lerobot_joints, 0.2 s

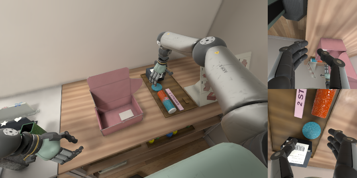R joints 90 31 -119 42 -70 22 -6, 664 -410 963, 0 2 -100, -34 94 2, 89, tips 0 -54 145, 23 53 147, 0 53 147, -23 53 146. L joints 86 71 -101 138 -52 -1 -22, 364 153 1028, 5 -50 -86, 100 10 0, 26, tips 0 23 145, 23 -21 147, 0 -21 146, -23 -21 147. Torso joints 846. Base. Head -20 48. Camera 129 -27 1571, 63 -23 -75, -34 -94 0
{"right_j1.pos": 90.3, "right_j2.pos": 31.0, "right_j3.pos": -118.6, "right_j4.pos": 41.7, "right_j5.pos": -70.2, "right_j6.pos": 22.1, "right_j7.pos": -5.5, "right_grip.pos": 71, "right_thumb_x.pos": 0.0, "right_thumb_y.pos": -54.3, "right_thumb_z.pos": 145.0, "right_index_x.pos": 23.0, "right_index_y.pos": 52.8, "right_index_z.pos": 147.0, "right_middle_x.pos": 0.0, "right_middle_y.pos": 52.5, "right_middle_z.pos": 146.9, "right_ring_x.pos": -23.0, "right_ring_y.pos": 52.8, "right_ring_z.pos": 146.5, "left_j1.pos": 86.0, "left_j2.pos": 71.0, "left_j3.pos": -100.6, "left_j4.pos": 137.7, "left_j5.pos": -52.4, "left_j6.pos": -1.1, "left_j7.pos": -21.6, "left_grip.pos": 21, "left_thumb_x.pos": 0.0, "left_thumb_y.pos": 22.9, "left_thumb_z.pos": 144.8, "left_index_x.pos": 23.0, "left_index_y.pos": -21.0, "left_index_z.pos": 146.5, "left_middle_x.pos": 0.0, "left_middle_y.pos": -21.0, "left_middle_z.pos": 146.2, "left_ring_x.pos": -23.0, "left_ring_y.pos": -20.7, "left_ring_z.pos": 146.9, "t1.pos": 846.3, "forward.pos": 0.0, "left.pos": 0.0, "turn_left.pos": 0.0, "pan.pos": -20.0, "tilt.pos": 48.1}

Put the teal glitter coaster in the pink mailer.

{"right_j1.pos": 86.6, "right_j2.pos": 28.9, "right_j3.pos": -119.4, "right_j4.pos": 37.1, "right_j5.pos": -67.5, "right_j6.pos": 23.4, "right_j7.pos": -6.4, "right_grip.pos": 74, "right_thumb_x.pos": 0.0, "right_thumb_y.pos": -56.3, "right_thumb_z.pos": 145.0, "right_index_x.pos": 23.0, "right_index_y.pos": 54.8, "right_index_z.pos": 147.0, "right_middle_x.pos": 0.0, "right_middle_y.pos": 54.5, "right_middle_z.pos": 146.9, "right_ring_x.pos": -23.0, "right_ring_y.pos": 54.8, "right_ring_z.pos": 146.5, "left_j1.pos": 86.0, "left_j2.pos": 70.9, "left_j3.pos": -100.6, "left_j4.pos": 137.6, "left_j5.pos": -52.4, "left_j6.pos": -1.0, "left_j7.pos": -21.6, "left_grip.pos": 21, "left_thumb_x.pos": 0.0, "left_thumb_y.pos": 23.0, "left_thumb_z.pos": 144.8, "left_index_x.pos": 23.0, "left_index_y.pos": -21.5, "left_index_z.pos": 146.6, "left_middle_x.pos": 0.0, "left_middle_y.pos": -20.8, "left_middle_z.pos": 146.3, "left_ring_x.pos": -23.0, "left_ring_y.pos": -20.6, "left_ring_z.pos": 147.0, "t1.pos": 846.1, "forward.pos": -0.1, "left.pos": 0.0, "turn_left.pos": 0.0, "pan.pos": -19.9, "tilt.pos": 48.1}
